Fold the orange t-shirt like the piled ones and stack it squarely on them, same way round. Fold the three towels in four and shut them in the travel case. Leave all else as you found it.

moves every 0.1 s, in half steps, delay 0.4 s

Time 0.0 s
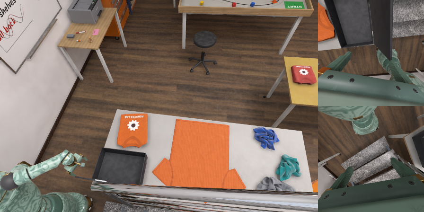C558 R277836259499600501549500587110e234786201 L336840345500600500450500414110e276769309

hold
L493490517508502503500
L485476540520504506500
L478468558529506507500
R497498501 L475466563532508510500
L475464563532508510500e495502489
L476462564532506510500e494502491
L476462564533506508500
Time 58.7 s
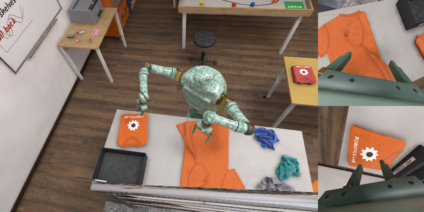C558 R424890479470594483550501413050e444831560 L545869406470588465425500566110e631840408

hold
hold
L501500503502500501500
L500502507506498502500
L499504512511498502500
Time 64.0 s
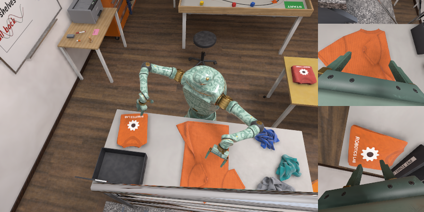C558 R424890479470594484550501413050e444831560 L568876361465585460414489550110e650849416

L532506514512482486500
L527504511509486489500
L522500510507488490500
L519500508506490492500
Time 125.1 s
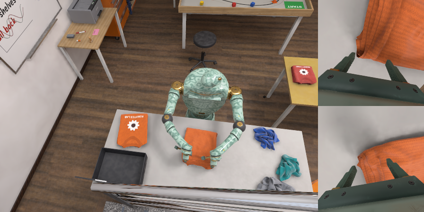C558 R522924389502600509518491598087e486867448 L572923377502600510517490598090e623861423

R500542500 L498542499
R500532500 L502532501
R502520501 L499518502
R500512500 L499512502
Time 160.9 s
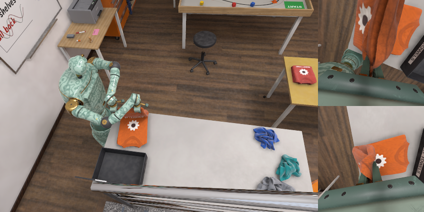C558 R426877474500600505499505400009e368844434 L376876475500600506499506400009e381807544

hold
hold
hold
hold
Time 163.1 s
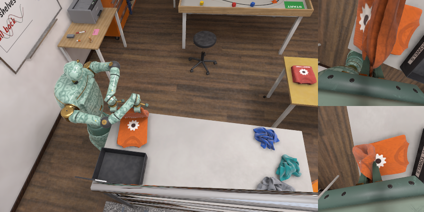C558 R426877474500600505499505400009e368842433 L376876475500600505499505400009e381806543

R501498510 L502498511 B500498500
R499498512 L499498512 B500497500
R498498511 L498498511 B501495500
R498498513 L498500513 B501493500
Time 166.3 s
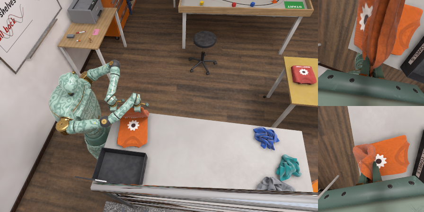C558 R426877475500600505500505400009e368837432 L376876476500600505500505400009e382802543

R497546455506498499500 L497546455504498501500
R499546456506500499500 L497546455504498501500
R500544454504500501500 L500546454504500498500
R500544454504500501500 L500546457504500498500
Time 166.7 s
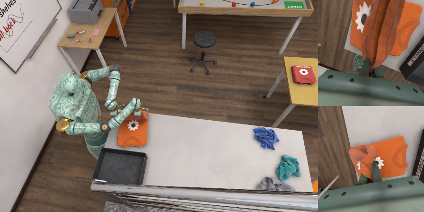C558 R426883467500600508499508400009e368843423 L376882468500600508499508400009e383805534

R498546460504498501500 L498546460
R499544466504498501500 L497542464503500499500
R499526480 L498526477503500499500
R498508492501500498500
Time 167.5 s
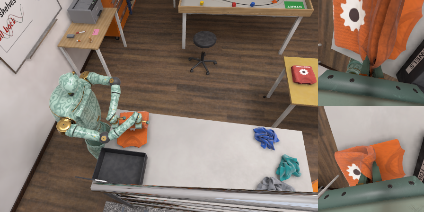C558 R426901451500599514499514401009e364857408 L376900452500599514499514401009e382819512

R498498506 L498498506 B500498500
R498498511 L499498512 B501496500
R498498513 L500500514 B501493500
R502498516 L502500516 B501491500
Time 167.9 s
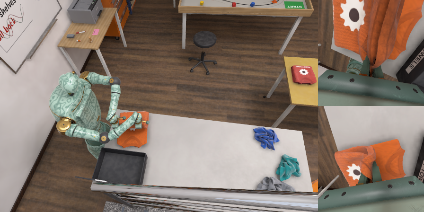C558 R426901452500599514499514401009e364858407 L376899452500599514499514401009e382819512

R501498520 L499498519 B501490500
R499498523 L499498523 B502488500
R500498529 L500498529 B502487500
R500498529 L500500529 B502486500
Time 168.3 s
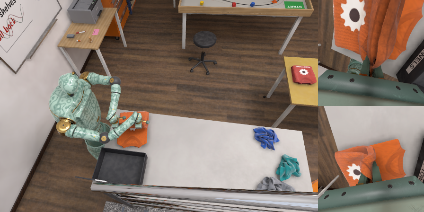C558 R426901452500599514499514401009e364857407 L376899452500599514499514401009e383818512

R499498531 L499500531 B502485499
R499498533 L498498532 B502484500
R499498533 L500498532 B502483500
R500498532 L500498532 B502484500
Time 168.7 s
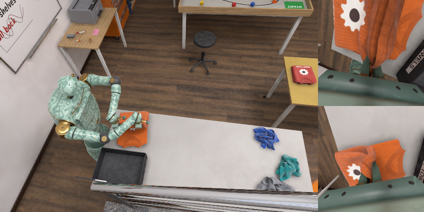C558 R426901452500599514499514401009e365857406 L376899452500599514499514401009e384817512

R500498532 L499500531e506500531 B502484499
R500500532 L499500531e506504531 B502485500
R500500529 L500500529e504498527 B502486500
R499498526 L499498526e502496523 B502487500
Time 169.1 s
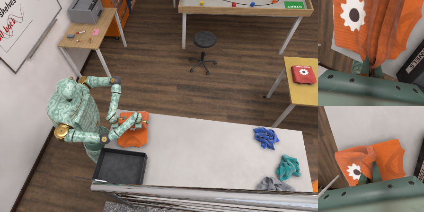C558 R426901452500599514499514401009e365856405 L376899452500599514499514401009e385816511

R499500523 L499498523 B502488500
R500496522 L499498519 B502490500
R499498516 L500500517 B501492500
R499498512 L501498513500498500500 B500494500
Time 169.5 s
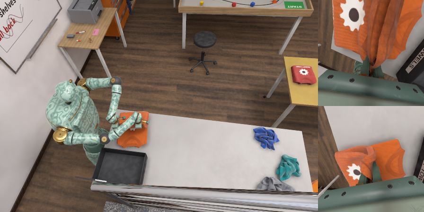C558 R426901452500599514499514401009e366854404 L376899452500599514499514401009e386816511

R499498509 L497498508 B500496500
hold
L499500502
hold
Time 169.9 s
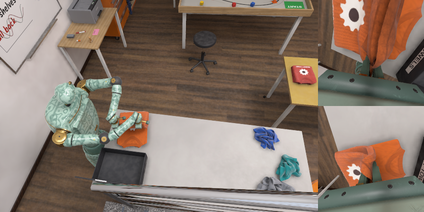C558 R426901451500599514499514401009e365853404 L376899452500599514499514401009e386815510

hold
hold
R498516484504498501500 L498516484504500501500
R500534468507498500500 L500534468508500498500
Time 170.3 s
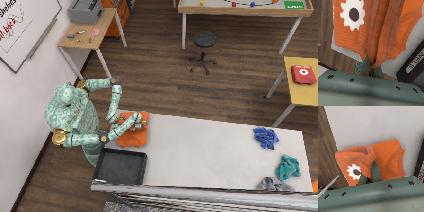C558 R426901452500599514499514401009e365853404 L376899452500599514499514401009e386815510

R499544458510500499500 L499544458510498499500
R499544458510500499500 L500544461510498499500
R498546463510500499500 L499544466508500498500
R499546466510498499500 L499544466508500498500
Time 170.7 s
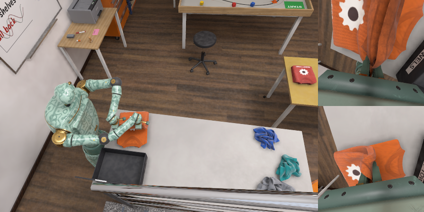C558 R425903450500599515499515401009e365854403 L376902450499599516499516401009e386816508

R498544467510498499500 L499544466508500498500
R500540468510500499500 L498542467510500499500
R500536471510500499500 L499538473510500499500
R498532477510500499500 L498530477508500498500
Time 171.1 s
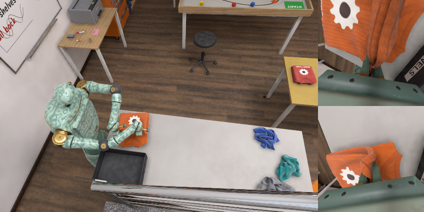C558 R425913442500597522499522403009e363862394 L376911442500597523500523403009e385823495

R497518486 L499518487
R498506496
hold
hold
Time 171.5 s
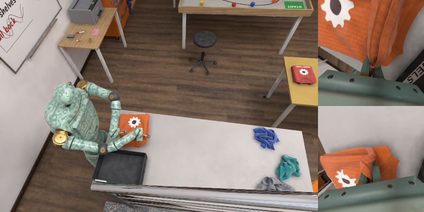C558 R426921435500596529499529404009e360867389 L376920435500595530499530405009e381831483

hold
hold
hold
hold
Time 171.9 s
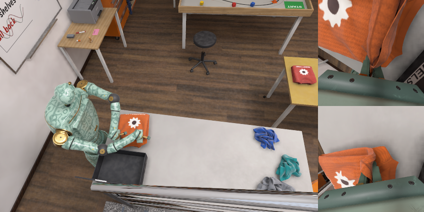C558 R425923434500595531499531405009e359869387 L376922435500595531499531405009e380833480

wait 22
R494510501503498499500 L494510501503500499500e500520500
R490522501506498499500 L492522502504500501500e500538500
R493524500506500499500 L492524502504500501500e498536496
R496518499504500501511 L497518501504500501511
R497508501 L498508499
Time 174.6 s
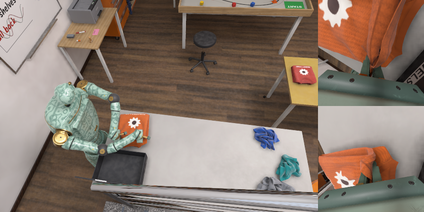C558 R425923434500595531499531405009e359869387 L376922434500595531499531405009e380833481

Le498512499
R500498500 L498498499e501514506
R499498497500500500512 L499498497501500498512e501514506
R499496494 L501498496
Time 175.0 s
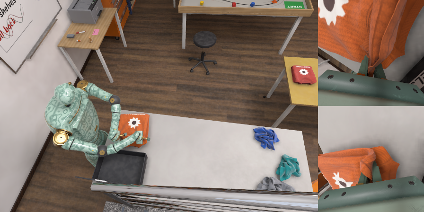C558 R424927434501594534499534406016e358872386 L374926434500594534499534406020e380840480

R500496493 L500496493500500500500
R499494494 L500496493
R497496493 L497496493
R499496487497500501500 L498496489496500499500
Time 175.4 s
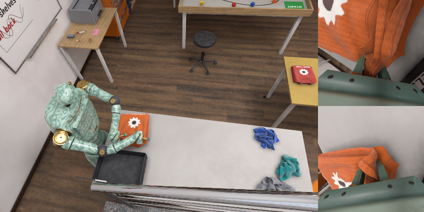C558 R424928434500594534500534406032e358872386 L374926434500594534499534406033e380842480

R500496483496500499500 L500494483494500498500
R501494481493500500500 L500496483493500500500
R499494480493500500500 L500496483493500500500
R499494480491500499500 L501496481493500500500
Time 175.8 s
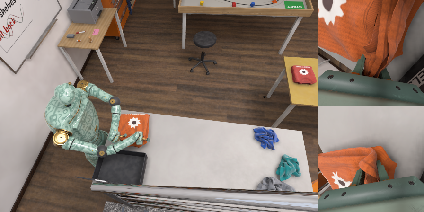C558 R424927433500594534500534406032e357872385 L374926433500594534499534406033e379842479

R500496478490500501500 L498496477491500499500
R500496476490500501500 L500496476490500501500
R498494477490500501500 L498494477490500501500
R497494479491500499500 L499494480490500501500
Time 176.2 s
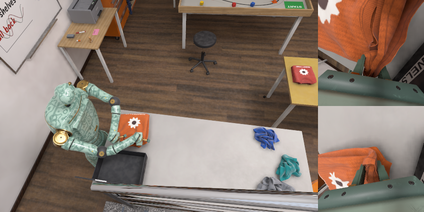C558 R424926429500595530500530405032e358871383 L374925429500595530499530405033e379842479

R498492482493500500500 L499492480491500499500
R500492483493500500500 L500492483493500500500
R500488486493500500500 L498488484493500500500
R498476492494500501500 L498476492493500500500
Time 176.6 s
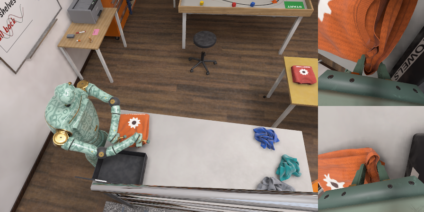C558 R424925424500597523500523403032e358870382 L374924424500597523499523403033e379843478

R498462499494500501500 L500462500
R499456504 L501456503496500499500
R498454506496500499500 L499454504496500499500
R499450512496500499500 L499452512496500499500
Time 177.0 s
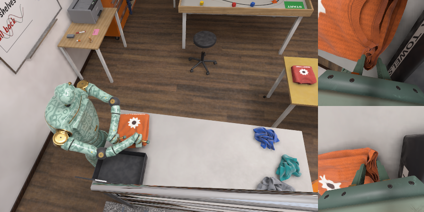C558 R424924420500598518500518402032e358869380 L374922420500598518499518402032e379842479

R499446516493502500500 L499448519494500501500
R499444523493500500500 L498444521493500500500
R499444523493500500500 L500444522493500500500
R499444523494500501500 L498444521494500501500
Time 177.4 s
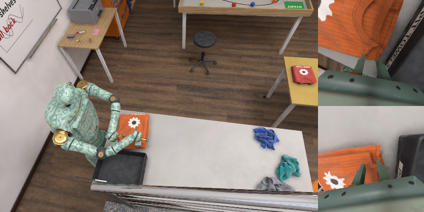C558 R424915420500599515500515401032e359866379 L374914421500599514499514401032e381836482

R499448519494500501500 L498448521496500502500
R499468512 L498466513497500501500
R499488504
hold
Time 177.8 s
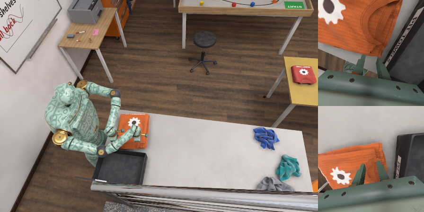C558 R424904424501600510499510400032e362859382 L374902425501600509499509400032e384828489

hold
R497498501
hold
hold
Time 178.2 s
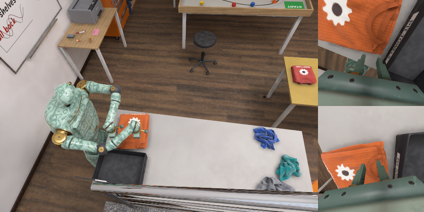C558 R424897427500600507499507400032e364855384 L374895428500600507499507400032e385823494

L498500499
R500500500
hold
hold
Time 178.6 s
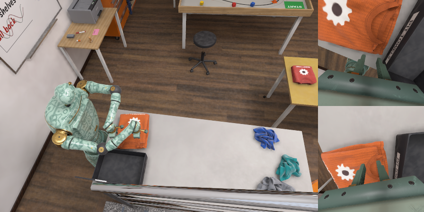C558 R424897427500600507499507400032e364855384 L374896427500600507499507400032e384823494

R491488492500516500528 L504488519498502499528
R485476483499532502500 L509478537498504499500
R483470479499538502500 L512472547499504497500
R483470482499538502500 L513472545499504497500e507488551
R482470481499538502500 L511472544497504498500e506490552
R482470481499536502500 L511474544498504499500
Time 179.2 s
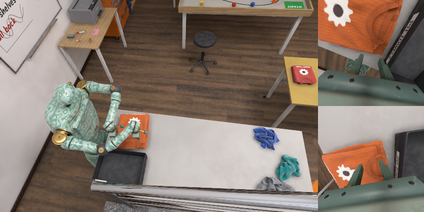C558 R423896426500600507492507401060e364854383 L375894430500600506498506400058e385823495

R483472479499536502500 L513474545499506497500
R483470479499538502500 L513472545499506497500
R483472479498538503500 L511472544498504499500
R483472482498538503500 L510472546498504499500
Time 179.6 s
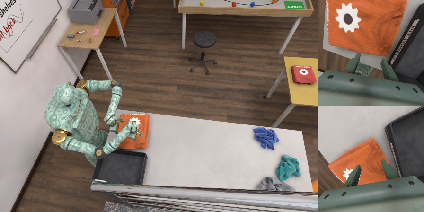C558 R420889421501600506464506407060e363851376 L378889439502600504495504400060e386819506

R485472480499538502500 L512474547498504499500
R483470479499538502500 L513474545499504497500
R483470479499536502500 L511472544499504497500
R482472481499536502500 L511472544499506497500
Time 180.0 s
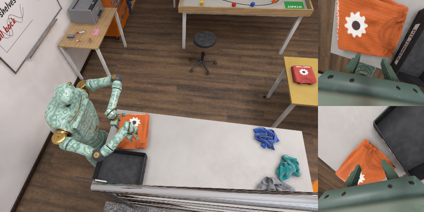C558 R416884417501600504440504420060e362845369 L381883449504600503492503400060e386816517

R482472481499538502500 L513472545498506499500
R483470479499538502500 L513474545498504499500
R483470479499538502500 L511474544499504497500e486502549
R483470479499536502500 L511474544499504497500e484500549
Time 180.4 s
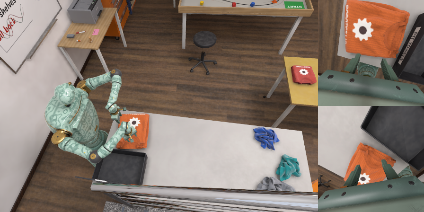C558 R413878413502600502421503439060e360839364 L384877458506600501489502401060e384813528

R483472479499536502500 L510474546498504499500e481500550
R483474482501538503500 L511474544498504499500
R483478489502538501500 L513480538499504497500
R480486494504538498500 L512488532499504497500
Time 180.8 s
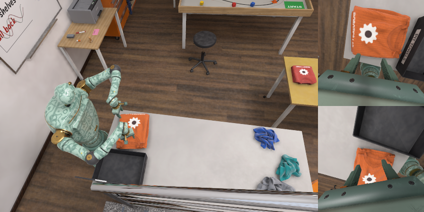C558 R409872408501600501407502464060e358832359 L387872467508600500485501401060e381812539

R481490497505538496500 L513490528499504497500
R482490495507538497500 L513490528499504497500
R481490497506538499500 L513490528501504496500
R481490497504538498500 L513490528501504496500
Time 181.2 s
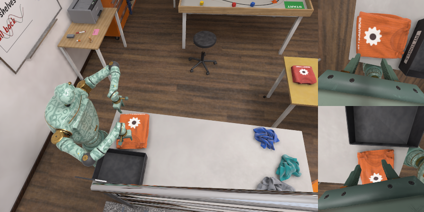C558 R406867405501600501400501491060e355826355 L389867476509600498482500402060e377812549

R481490497505538496500 L512490529499504497500
R482490498505538496500 L512492529499504497500
R482492498506538499500 L513492528499504497500
R481492497506538499500 L513492528499504497500
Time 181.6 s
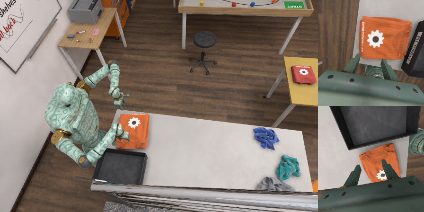C558 R402865404504600504402503519060e351823350 L392865482511599497479500402060e374813555

R481490497505538496500 L513490528499504497500
R481490497505538496500 L512490529499504497500
R481490497507538497500 L512490529499504497500
R481490497507538497500 L513490528499504497500
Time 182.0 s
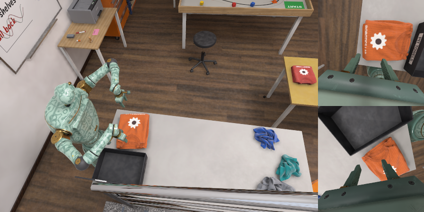C558 R399863404508600506411504546060e348819347 L395863488513599496476499403060e371814560

R481490497505538496500 L513490528501504496500
R481490497504538498500 L513492528501506496500
R481490497504538498500 L512492529
R482490498507538497500 L512492529499504497500
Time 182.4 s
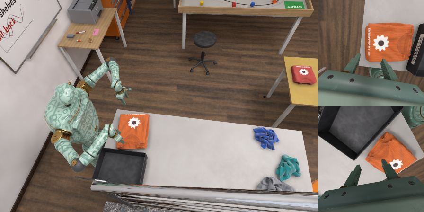C558 R394862403512599507428504569060e344816343 L398862494515599495473499404060e368816565

R482492498507538497500 L513490528499504497500
R481492497505538496500 L513490528499504497500
R481490497504538498500 L513490528499504497500
R482490498504534498500 L511492527499504497500
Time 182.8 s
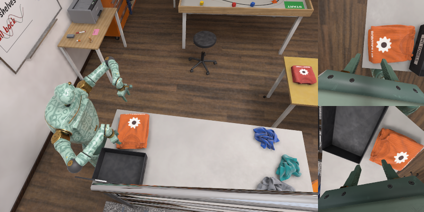C558 R391860402516599506450503587060e340813341 L401860500517598494470500405060e365817569

R488494499504522498500 L506494516
hold
hold
hold
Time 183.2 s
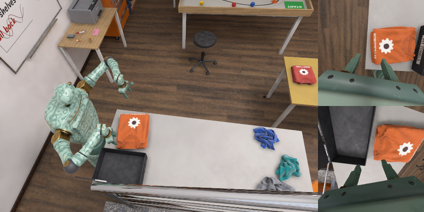C558 R387858401520598504477501597060e336809339 L404858506519598493466500406060e361819573

hold
hold
R498498499 B499502500
B497508500
